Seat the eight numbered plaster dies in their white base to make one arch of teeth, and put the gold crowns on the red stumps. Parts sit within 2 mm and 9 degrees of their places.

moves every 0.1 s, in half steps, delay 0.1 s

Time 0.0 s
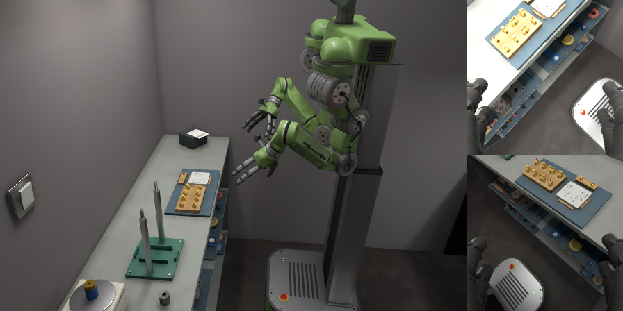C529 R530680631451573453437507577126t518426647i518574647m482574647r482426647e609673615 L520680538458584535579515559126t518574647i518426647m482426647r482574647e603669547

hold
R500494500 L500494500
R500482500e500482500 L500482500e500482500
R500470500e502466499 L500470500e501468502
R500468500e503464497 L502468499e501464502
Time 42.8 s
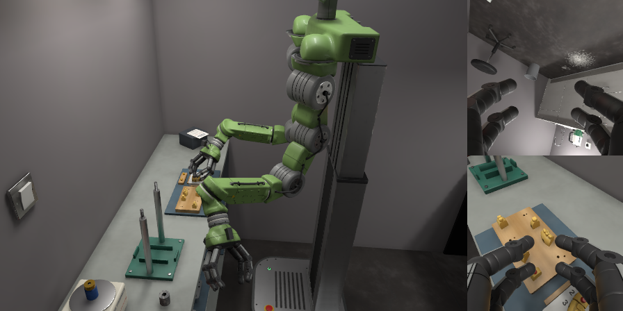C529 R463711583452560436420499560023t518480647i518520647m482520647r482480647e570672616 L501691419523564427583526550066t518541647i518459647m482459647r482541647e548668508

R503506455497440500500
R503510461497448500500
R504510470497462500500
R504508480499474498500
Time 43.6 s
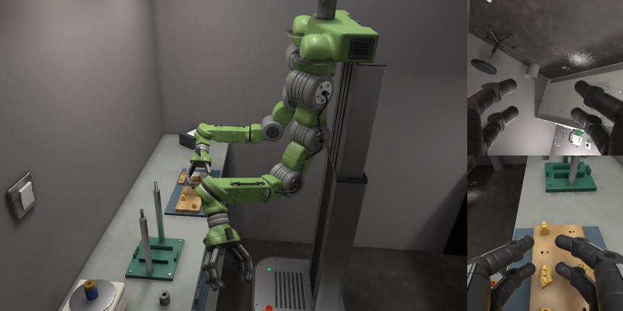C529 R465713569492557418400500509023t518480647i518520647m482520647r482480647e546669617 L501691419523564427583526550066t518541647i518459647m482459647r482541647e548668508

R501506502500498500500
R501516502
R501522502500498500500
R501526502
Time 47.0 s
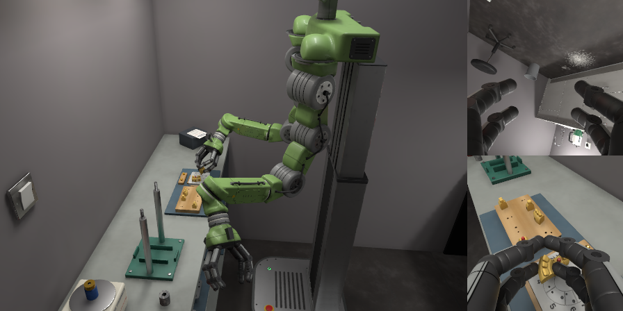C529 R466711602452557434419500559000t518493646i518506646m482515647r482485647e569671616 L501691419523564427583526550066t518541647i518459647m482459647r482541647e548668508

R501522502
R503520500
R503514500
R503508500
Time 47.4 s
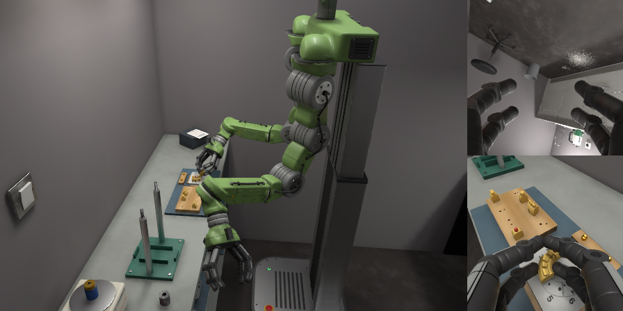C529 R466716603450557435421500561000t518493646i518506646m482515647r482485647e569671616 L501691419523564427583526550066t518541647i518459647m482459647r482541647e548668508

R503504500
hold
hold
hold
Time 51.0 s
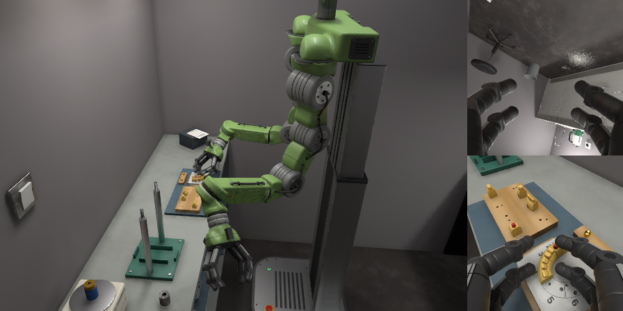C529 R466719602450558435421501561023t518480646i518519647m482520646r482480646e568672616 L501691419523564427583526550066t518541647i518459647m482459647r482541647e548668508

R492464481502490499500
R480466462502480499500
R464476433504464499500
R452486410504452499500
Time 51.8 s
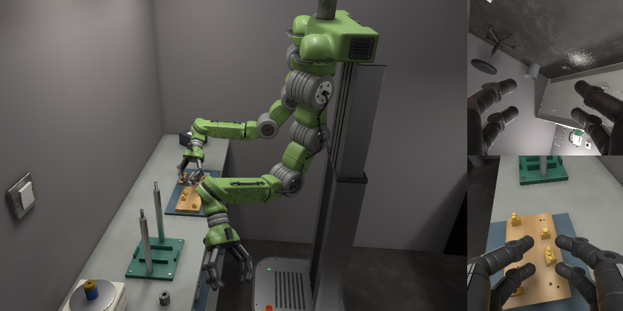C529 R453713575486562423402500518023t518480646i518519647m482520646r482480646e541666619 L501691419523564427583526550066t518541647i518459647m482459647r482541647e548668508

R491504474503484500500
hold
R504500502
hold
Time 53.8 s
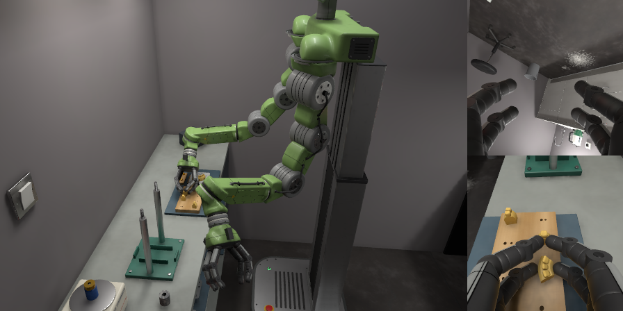C529 R451721571492563423401500510000t518492646i518508646m482517647r482484647e531663617 L501691419523564427583526550066t518541647i518459647m482459647r482541647e548668508

Rt500502499i500496498m500494499r500506498
Rm500494498
Rt500503498i500494498m500493498r500508498
Ri500495498r500507498
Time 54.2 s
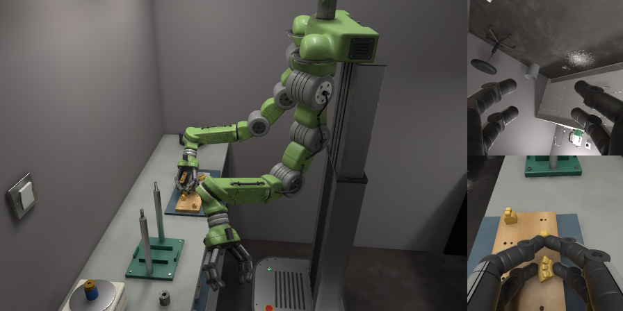C529 R451721571492563423401500510000t518493646i518507646m482515646r482485647e531663617 L501691419523564427583526550066t518541647i518459647m482459647r482541647e548668508

hold
hold
R501494502
R503488500
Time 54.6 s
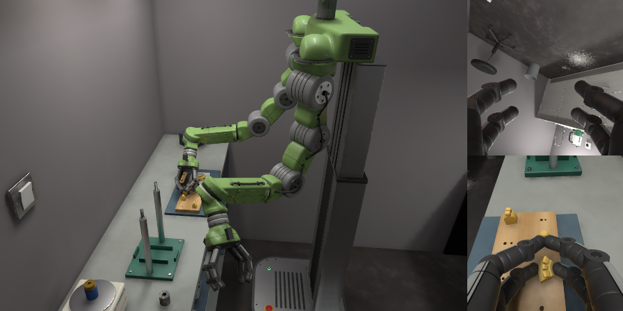C529 R451721571492563423401500510000t518493646i518506646m482515647r482485647e531663617 L501691419523564427583526550066t518541647i518459647m482459647r482541647e548668508

R503480500
R503472503
R506466516500494500500
R515464532500486500500
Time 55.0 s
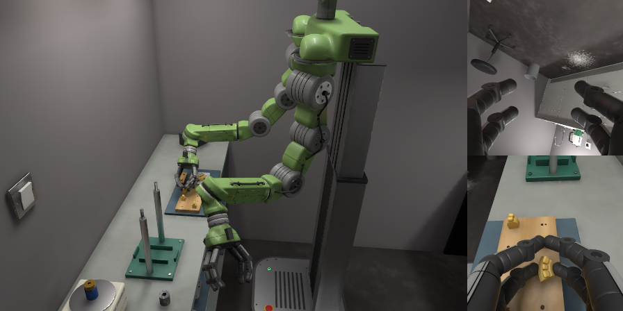C529 R451716571492563423400500510000t518493646i518506646m482515647r482485647e532663617 L501691419523564427583526550066t518541647i518459647m482459647r482541647e548668508

R524466556500476500500
R534472576499466498500 L501498502
R541482597499456498500i500496498
R547490610499450498500
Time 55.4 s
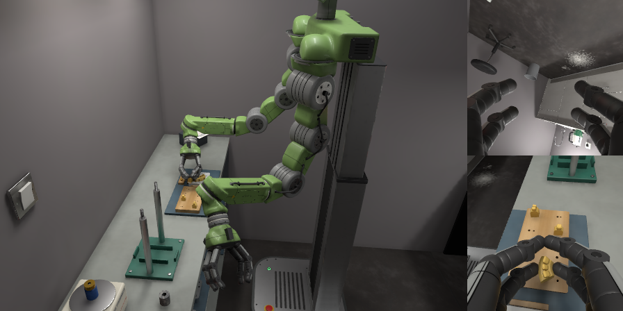C529 R456711581504563423400500495000t518493646i518506646m482515647r482485647e529661621 L501691419523564427583526550066t518541647i518459647m482459647r482541647e548668508

R544496604500452500500t500502499e450466540
R538502591500458500500e456468535
R530508566502468499500
R522510544502478499500
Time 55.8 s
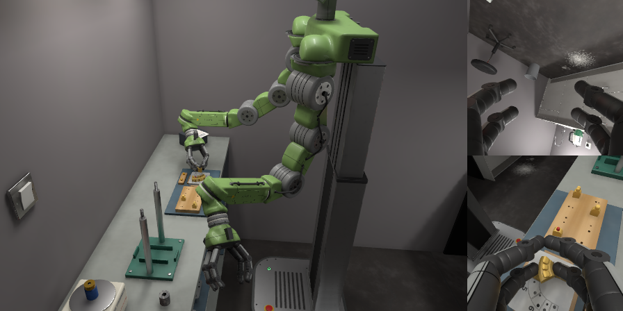C529 R465710602528563427407499463000t518493646i518506646m482515647r482485647e521655629 L501691419523564427583526550066t518541647i518459647m482459647r482541647e548668508

R514518522502488499500
R507524508
R503524500i500497499
R503520500
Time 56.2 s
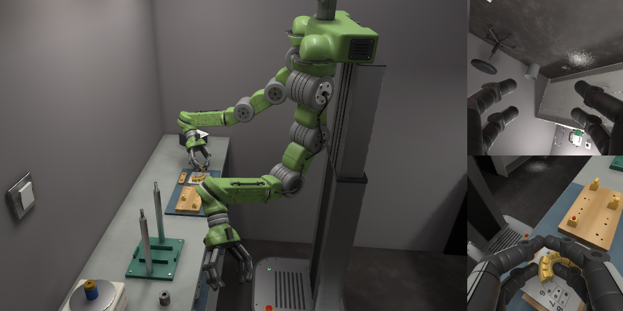C529 R468715608536563431411500454000t518493646i518506646m482515647r482485647e517652631 L501691419523564427583526550066t518541647i518459647m482459647r482541647e548668508

R501512502
R501506502
R503502500
hold
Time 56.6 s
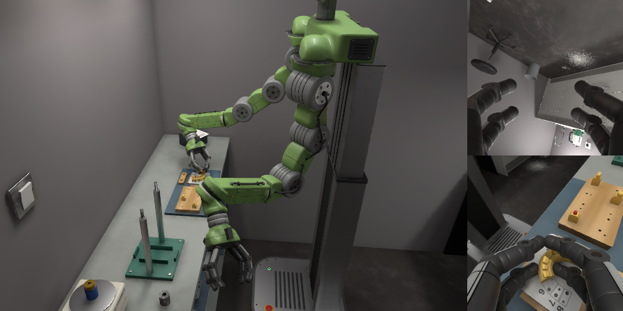C529 R468717608536563431411500454000t518493646i518506646m482515647r482485647e515652632 L501691419523564427583526550066t518541647i518459647m482459647r482541647e548668508

hold
Ri500496498
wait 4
R502498499
hold
hold
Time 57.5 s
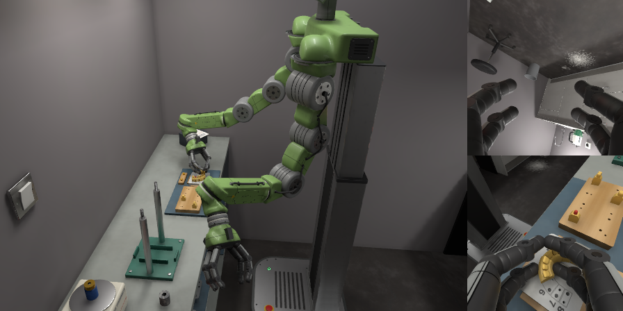C529 R468718608536563431411500454000t518493646i518506646m482515647r482485647e516652631 L501691419523564427583526550066t518541647i518459647m482459647r482541647e548668508

hold
R504498499
R507500496498498501500
hold
R503502497
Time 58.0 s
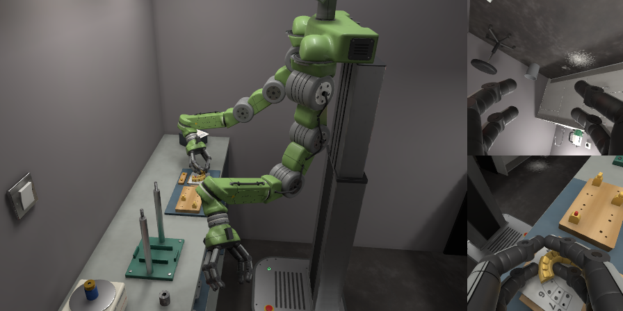C529 R468718607536563431411499453000t518493646i518506646m482515647r482485647e516652631 L501691419523564427583526550066t518541647i518459647m482459647r482541647e548668508

R502504499
R503504500
R503502500i500497499
R503504500
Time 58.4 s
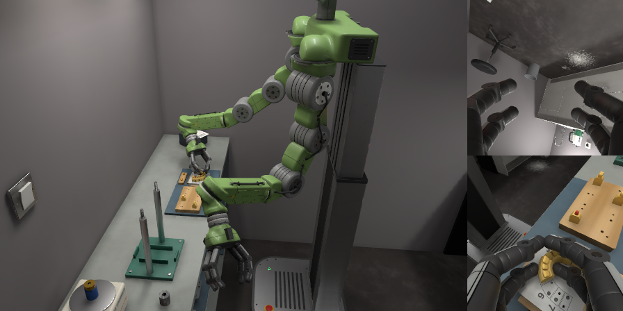C529 R468719607536563431412499453000t518493646i518506646m482515647r482485647e515652631 L501691419523564427583526550066t518541647i518459647m482459647r482541647e548668508

hold
hold
hold
R503500500
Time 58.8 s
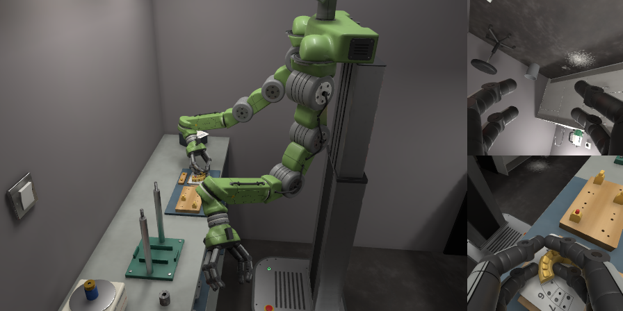C529 R468720607536563431412499453000t518493646i518506646m482515647r482485647e515652631 L501691419523564427583526550066t518541647i518459647m482459647r482541647e548668508

R503504500
R503506500
R503504500
Rt500498500i500501500m500496499r500504499
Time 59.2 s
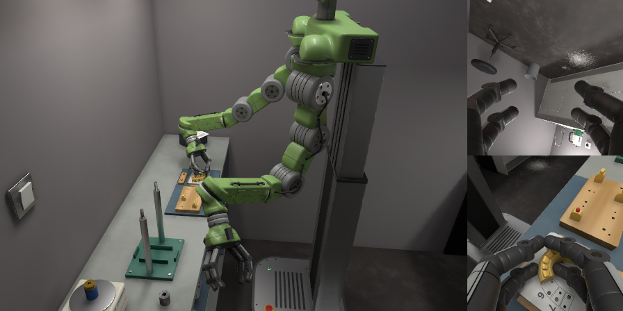C529 R468721607536563431412499453000t518493646i518506646m482515647r482485647e515652631 L501691419523564427583526550066t518541647i518459647m482459647r482541647e548668508

Rt500492500i500508500m500501499r500499499
Rt500487501i500513501m500504500r500496500
Ri500512501m500504500r500495500
Rt500494500m500504500
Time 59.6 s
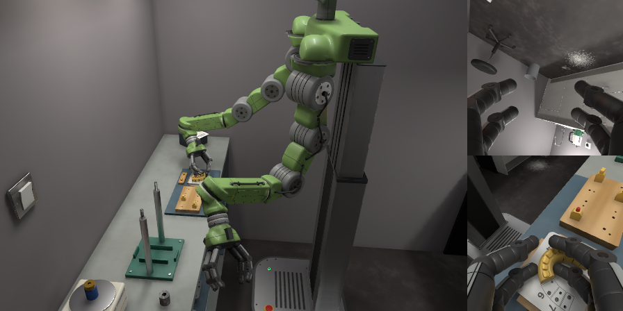C529 R468721607536563431412499453015t518484647i518515647m482517646r482483647e515652631 L501691419523564427583526550066t518541647i518459647m482459647r482541647e548668508

Ri500503500m500502500r500498500
hold
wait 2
R503490500
R503482500
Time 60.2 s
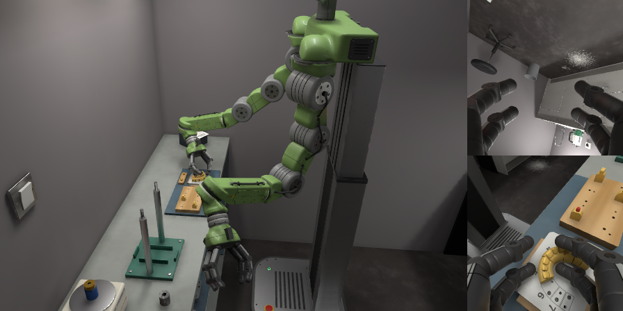C529 R468721607536563431412499453023t518480646i518519647m482520646r482480647e515652631 L501691419523564427583526550066t518541647i518459647m482459647r482541647e548668508

R503470500
R502462499501500502500
R502460487505504503500
R501464470512508505500
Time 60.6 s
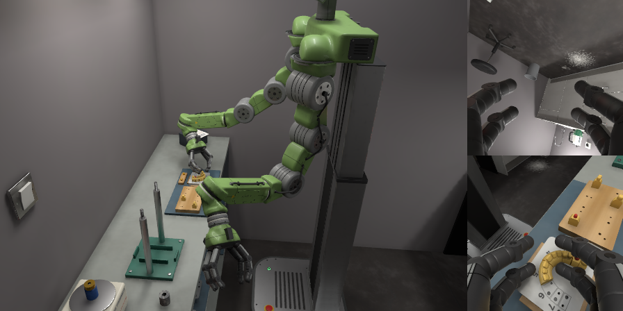C529 R468716607535564431411499454023t518480646i518519647m482520646r482480647e517653631 L501691419523564427583526550066t518541647i518459647m482459647r482541647e548668508

R500474448523514509500e551536461 Le499498498
R497486426532520512500
R496496409540524516500
R494502400546528516500
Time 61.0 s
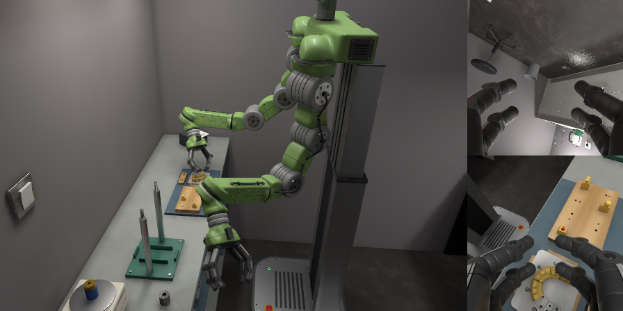C529 R467711597524576440407500462023t518480646i518519647m482520646r482480647e528660623 L501691419523564427583526550066t518541647i518459647m482459647r482541647e548668508

R492504396551532514500
R494502397553532513500
R494502397553532510500
R495506402552530505500
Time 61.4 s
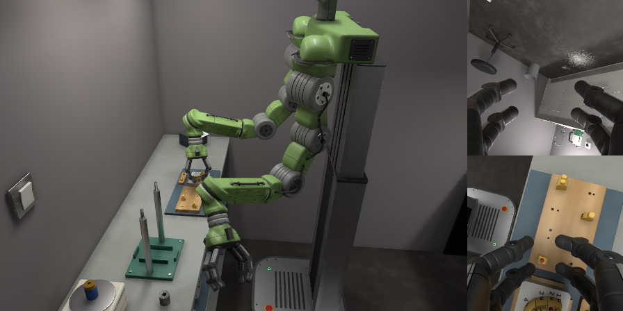C529 R465712576506595469401501483023t518480646i518519647m482520646r482480647e536663610 L501691419523564427583526550066t518541647i518459647m482459647r482541647e548668508

R496508409548528504500
R497510423541524502500
R501512446530516501500
R501510465518510500500
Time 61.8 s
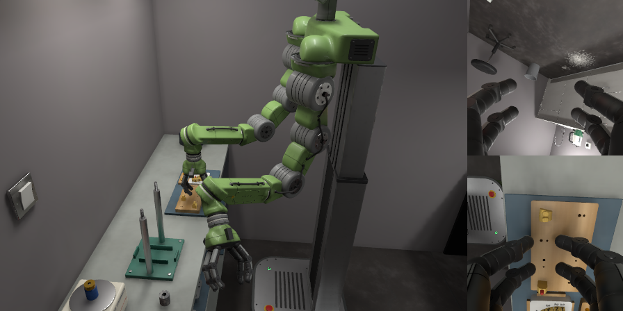C529 R463714558501600503400501504023t518480646i518519647m482520646r482480647e530658594 L501691419523564427583526550066t518541647i518459647m482459647r482541647e548668508

R503506485508506501500
hold
hold
hold
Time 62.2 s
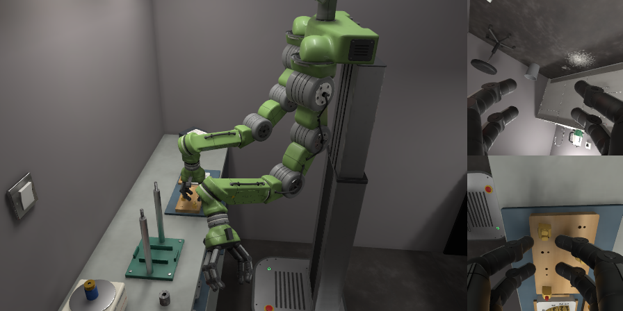C529 R463716553501599513400500509023t518480646i518519647m482520646r482480647e527654588 L501691419523564427583526550066t518541647i518459647m482459647r482541647e548668508

hold
hold
R500500500
hold
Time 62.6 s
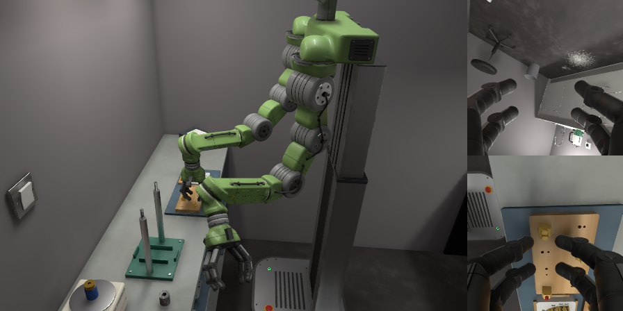C529 R463716553501599512400500509023t518480646i518519647m482520646r482480647e527654588 L501691419523564427583526550066t518541647i518459647m482459647r482541647e548668508

hold
hold
R503506503
R503516503
R504524502
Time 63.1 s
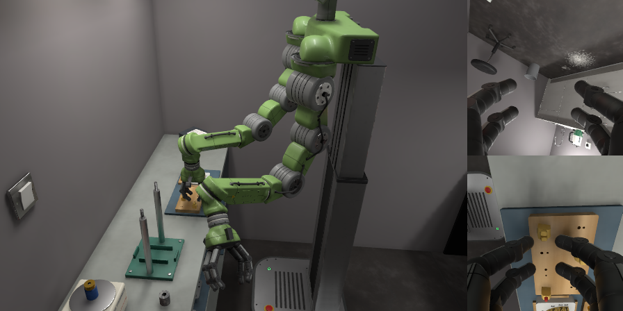C529 R463716553501599512400500509023t518480646i518519647m482520646r482480647e527654588 L501691419523564427583526550066t518541647i518459647m482459647r482541647e548668508

R504526502
R504524502
R501518502t500502500i500497500m500498500r500503500
R501510502t500505500i500494500m500495500r500505500
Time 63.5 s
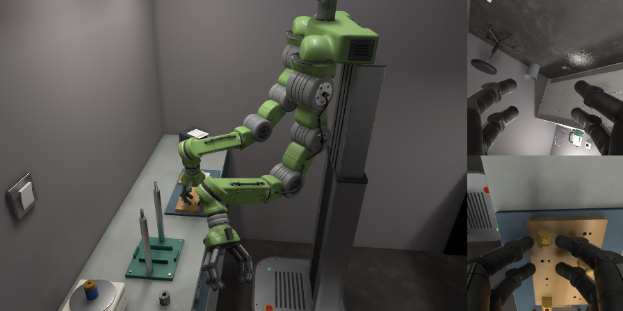C529 R463722553501599512400500509023t518480646i518519647m482520646r482480647e527655588 L501691419523564427583526550066t518541647i518459647m482459647r482541647e548668508

Rr500505500
Rt500505500i500494500m500495500r500505500
R503500503t500499500i500499499m500495500r500505500
Rt500499500m500495500r500505500
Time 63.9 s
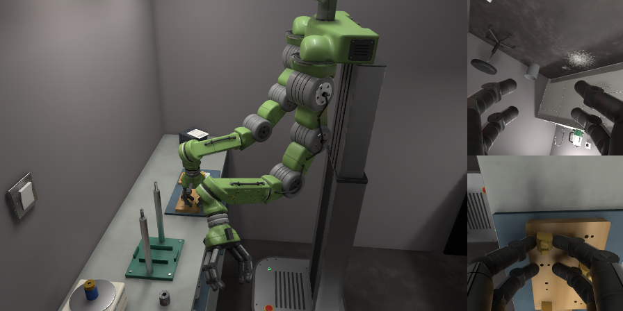C529 R463723553501599512400500509015t518484647i518515647m482515646r482485647e527655588 L501691419523564427583526550066t518541647i518459647m482459647r482541647e548668508

Rm500495500r500505500
Rm500495500r500505500
Rm500495500r500505500
Rm500495500r500505500
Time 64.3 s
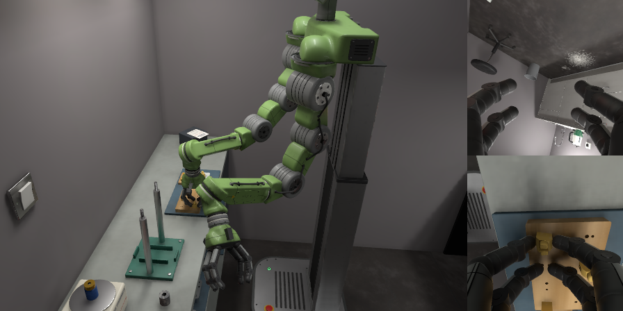C529 R463724554501599512400500509016t518483647i518516646m482510647r482491647e527655588 L501691419523564427583526550066t518541647i518459647m482459647r482541647e548668508

Rt500502499i500498499m500498499r500503499
Rt500504498i500495498m500496497r500504497
Rr500504497
Rt500504499i500495499m500496498r500504498
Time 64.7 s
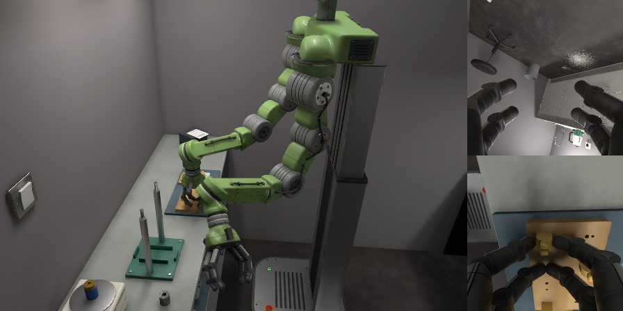C529 R463724554501599512400500509015t518484646i518515646m482507646r482494647e527655588 L501691419523564427583526550066t518541647i518459647m482459647r482541647e548668508

hold
hold
R501494502i500494498
R501488502
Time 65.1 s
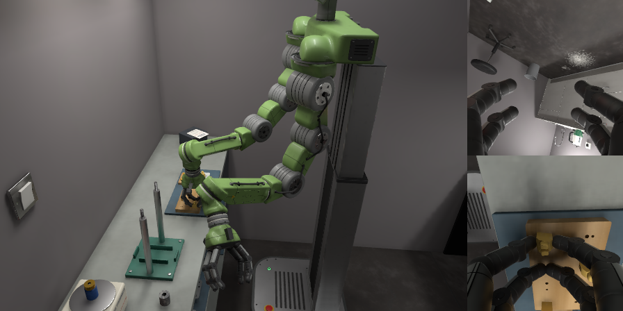C529 R463724554501599512400500509014t518484646i518515646m482507646r482494646e527655588 L501691419523564427583526550066t518541647i518459647m482459647r482541647e548668508

R501478502
R503472503500498500500
R502466514500492500500
R500464534500482500500
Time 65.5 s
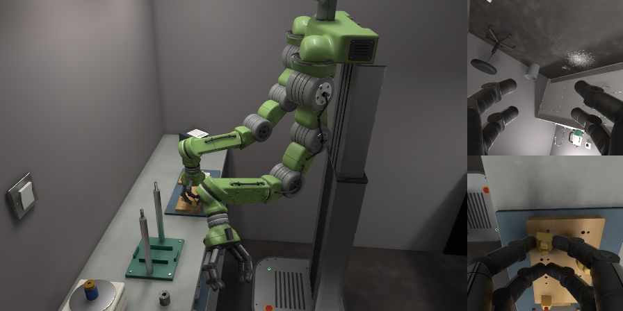C529 R463720554501599512400500509014t518484646i518515646m482507646r482494646e527655588 L501691419523564427583526550066t518541647i518459647m482459647r482541647e548668508

R497466558500470500500
R497474579500458500500
R495484599502448499500
R494490610502440499500
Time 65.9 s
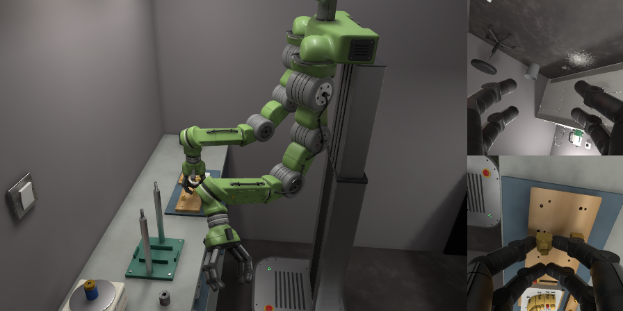C529 R462713564498599512401499488014t518484646i518515646m482507646r482494646e531658595 L501691419523564427583526550066t518541647i518459647m482459647r482541647e548668508

R494494616502436499500
R494498619500436500500
R495500617501436502500
R496500612503438500500
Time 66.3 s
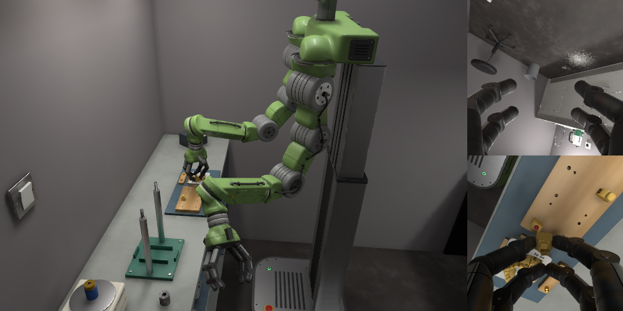C529 R460712588494599509416500446014t518484646i518515646m482507646r482494646e537663606 L501691419523564427583526550066t518541647i518459647m482459647r482541647e548668508

R497502600503444500500
R498504586503450500500
R498510562502464499500
R498512541500476500500
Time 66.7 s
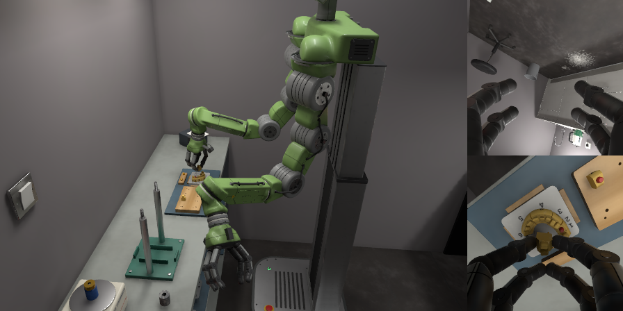C529 R459712607490599507441500419014t518484646i518515646m482507646r482494646e541666613 L501691419523564427583526550066t518541647i518459647m482459647r482541647e548668508

R501518520501488502500
R504524507
R503524500
R501520502
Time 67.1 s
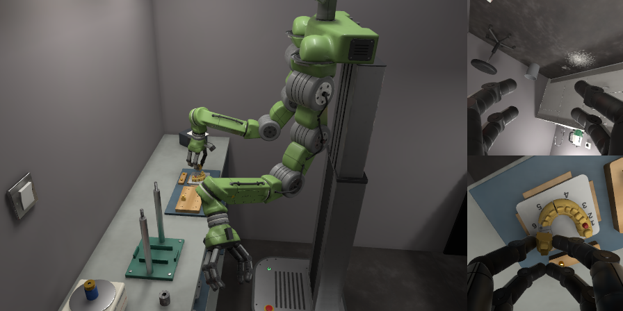C529 R459717615489599505455500411014t518484646i518515646m482507646r482494646e542667615 L501691419523564427583526550066t518541647i518459647m482459647r482541647e548668508

R501512502500500500500
R501508502
hold
hold
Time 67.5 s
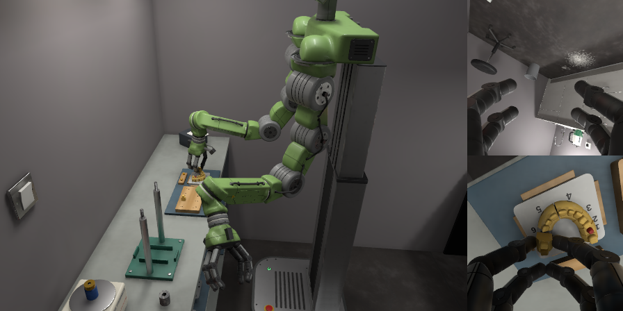C529 R459720615489599506454500411014t518484646i518515646m482507646r482494646e542667615 L501691419523564427583526550066t518541647i518459647m482459647r482541647e548668508

hold
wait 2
R504500499
R507502496500502503500
R509502498
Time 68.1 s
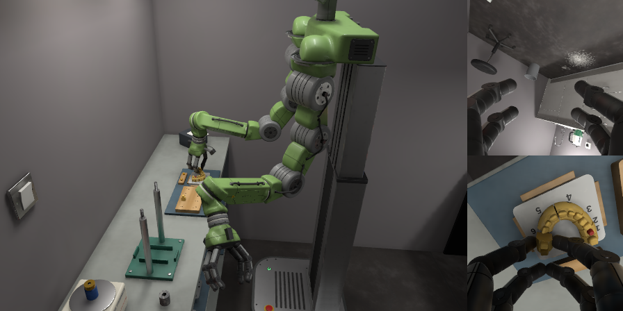C529 R459720615489599506454500411014t518484646i518515646m482507646r482494646e542667615 L501691419523564427583526550066t518541647i518459647m482459647r482541647e548668508

R507502499
R503502500
R501504502
R501506502
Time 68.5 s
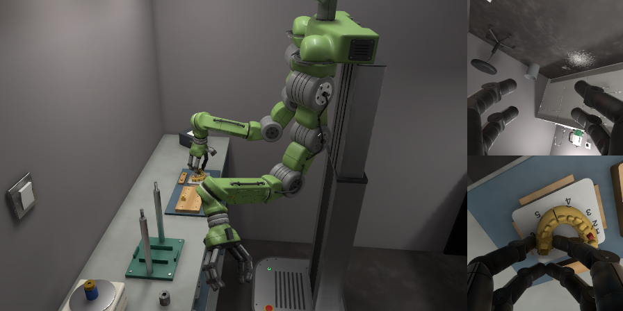C529 R460721614488599506454500411014t518484646i518515646m482507646r482494646e544668615 L501691419523564427583526550066t518541647i518459647m482459647r482541647e548668508

R501506502
hold
hold
hold
R503502500
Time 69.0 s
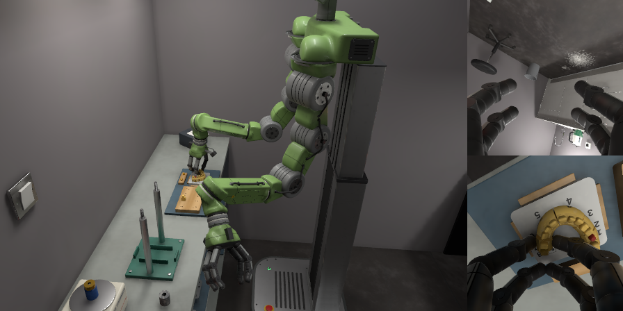C529 R460722614488599506454500411014t518484646i518515646m482507646r482494646e544668615 L501691419523564427583526550066t518541647i518459647m482459647r482541647e548668508

R503506500
R501506502
R501504502t500502499i500496499m500497499r500503499
Rt500501500i500499500m500499500r500501500
